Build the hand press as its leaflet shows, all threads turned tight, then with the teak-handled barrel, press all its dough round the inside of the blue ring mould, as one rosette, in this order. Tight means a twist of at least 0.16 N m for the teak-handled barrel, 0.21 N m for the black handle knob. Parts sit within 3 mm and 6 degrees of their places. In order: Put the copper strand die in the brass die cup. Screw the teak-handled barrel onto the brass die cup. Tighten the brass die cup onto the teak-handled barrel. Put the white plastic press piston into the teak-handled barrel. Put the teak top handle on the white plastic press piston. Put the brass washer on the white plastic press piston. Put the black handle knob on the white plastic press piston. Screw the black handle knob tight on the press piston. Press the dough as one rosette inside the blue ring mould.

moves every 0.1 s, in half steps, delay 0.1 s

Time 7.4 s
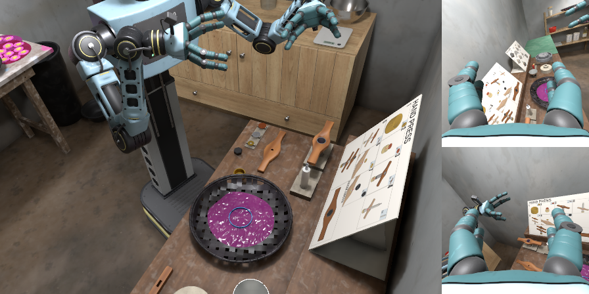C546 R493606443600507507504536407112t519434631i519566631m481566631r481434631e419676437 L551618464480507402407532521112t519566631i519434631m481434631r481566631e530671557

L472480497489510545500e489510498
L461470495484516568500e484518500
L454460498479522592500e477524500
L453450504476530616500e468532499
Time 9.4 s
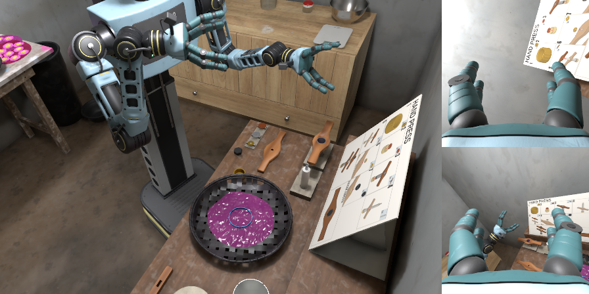C546 R493606442600507507504536407112t519434631i519566631m481566631r481434631e419676437 L569661473566495425471590468112t519566631i519434631m481434631r481566631e484693568

L440694564477486657500e440494534
L433664564483480635500e447492529
L432630557490478613500e458492523
L439602550494478590500e467492520
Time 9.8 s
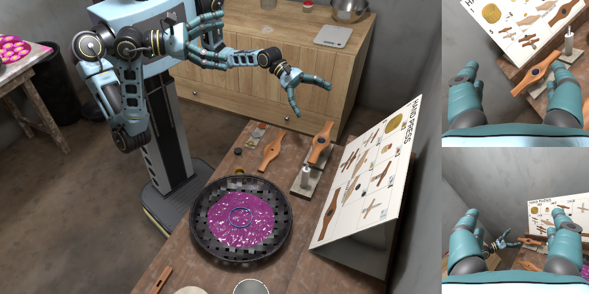C546 R493606443600507507504536407112t519434631i519566631m481566631r481434631e419676437 L560692482555539426417534456112t519566631i519434631m481434631r481566631e474691573

L451572538499482567500e476494513
L467544527499488544500e486496508
L482522515e493498503
Le499500502
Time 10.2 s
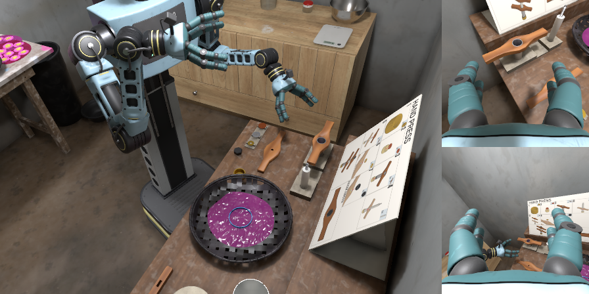C546 R493606442600507507504536407112t519434631i519566631m481566631r481434631e419676437 L553704488544556430415502448112t519566631i519434631m481434631r481566631e471690575

hold
hold
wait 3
L497498501
L496498502
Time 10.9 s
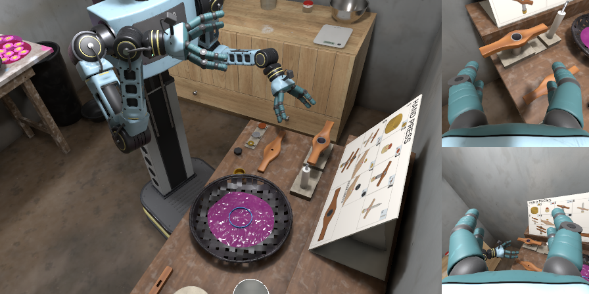C546 R493606442600507507504536407112t519434631i519566631m481566631r481434631e419676437 L552705489543557430415500447112t519566631i519434631m481434631r481566631e471690575

hold
hold
hold
R497496482t500506500i500494500m500494500r500506500 L481508507t500494500i500506500m500506500r500494500
R495500462497500501500t500512500i500488500m500488500r500512500 L460522515t500488500i500512500m500512500r500488500
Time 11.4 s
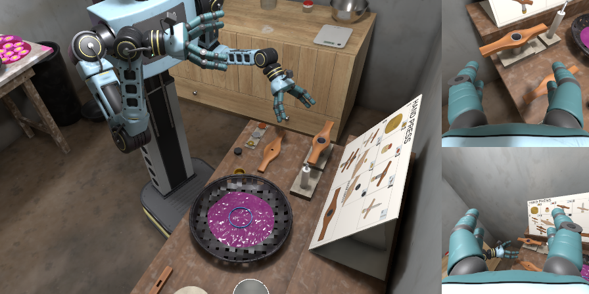C546 R493606442600507507504536407112t519434631i519566631m481566631r481434631e419676437 L552705489544557430415500447112t519566631i519434631m481434631r481566631e470690576

R490540440493500503500t500512500 L427544531t500488500i500512500m500512500r500488500
R482588430491500504500t500511500i500489500m500489500r500511500 L398560543t500489500i500511500m500511500r500489500
R472628431489500503500t500511500i500489500m500489500r500511500 L376560553t500489500i500511500m500511500r500489500
R462650439488502504500t500511500i500489500m500489500r500511500 L370552556t500489500i500511500m500511500r500489500
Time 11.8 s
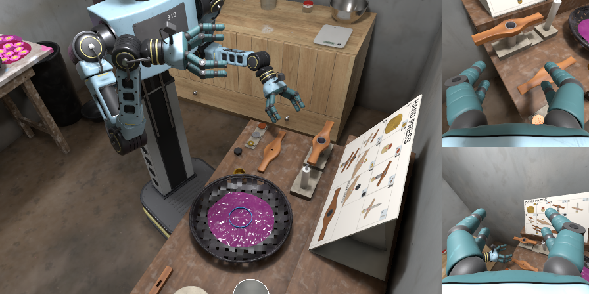C546 R492614433599509507504533406087t519449631i519552632m481552632r481448632e410682440 L541712494544557430415500447088t519551631i519448631m481448631r481552631e456683583

R456660450487502506500t500511500i500490500m500490500r500511500 L386544548501498503500t500489500i500511500m500511500r500489500
R452664459486502508500t500509500i500490500m500490500r500510500e377548601 L416540533t500489500i500511500m500511500r500489500
R446666469486500508500t500504500i500496500m500496500r500504500e383532607 L449528518t500489500i500511500m500511500r500489500
R441666478484500507500t500503500i500496500m500496500r500504500 Lt500494500i500511500m500511500r500489500
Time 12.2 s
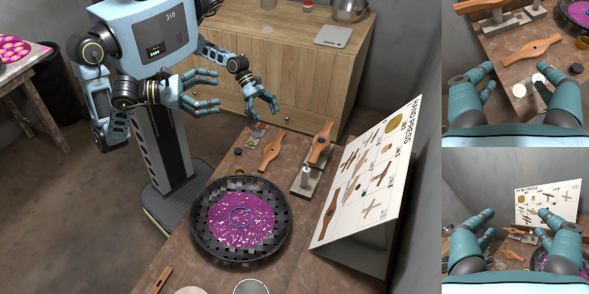C546 R485639425599512506502526403063t519462631i519541632m481541632r481460632e390691456 L524719501544558431416500446061t519537631i519460631m481460631r481540631e444673590

R434664490483502508500t500501500i500499500m500499500r500501500 Lt500495500i500505500m500505500r500495500
R426660499483502508500t500512498i500482497m500482497r500518497 L496502502t500496500i500505500m500505500r500495500
R418656511483502508500t500501500i500497500m500497500r500503500 Lt500494499i500508499m500508499r500492499
R415654521483500508500t500512498i500480496m500480496r500520496e421472614 Lt500482495i500526492m500526492r500474492
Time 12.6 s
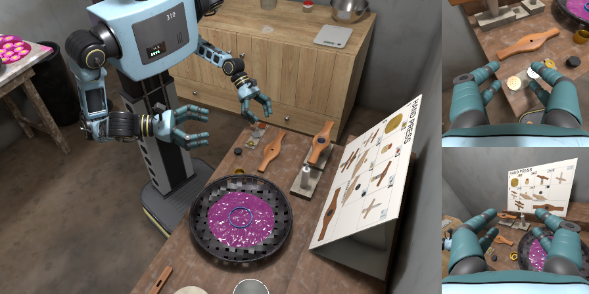C546 R474665423599516504501518402048t519468631i519532631m481532631r481468631e373691474 L522721502544558431416500446046t519530631i519468632m481468632r481532632e443672590

R410648532483500508500t500495500i500505500m500505500r500494500e433464614 Lt500500499i500501500m500501500r500499500
R407644544483500508500t500495500e445458614 Lt500505501
R406638558486500508500e453450612
R406632569486500508500e463444606 Li500494501m500494501r500506501
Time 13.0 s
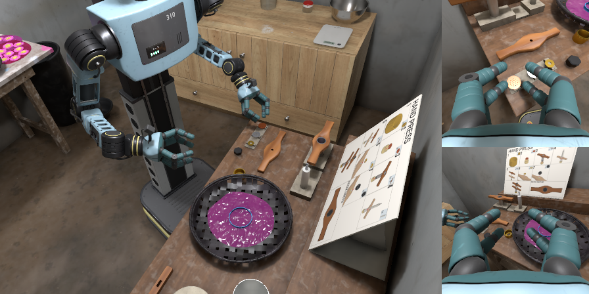C546 R460689428598520502500509400051t519466631i519532631m481532631r481467631e364685493 L522721502543558431416500446037t519528630i519474631m481474631r481526631e443672590

R416626584487500506500e477442603
R431618594489500507500e489444594
R471596583492498505500
R508570564495498504500
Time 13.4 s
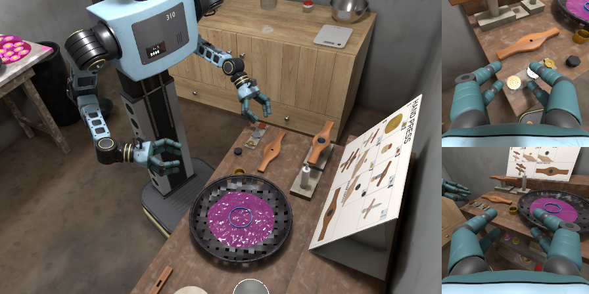C546 R447709441597523500499502400055t519464631i519535631m481535631r481464631e361676509 L522721502544558431416500446043t519530631i519471631m481471631r481529631e443672590

R524542538496498502500
hold
R509508508
hold
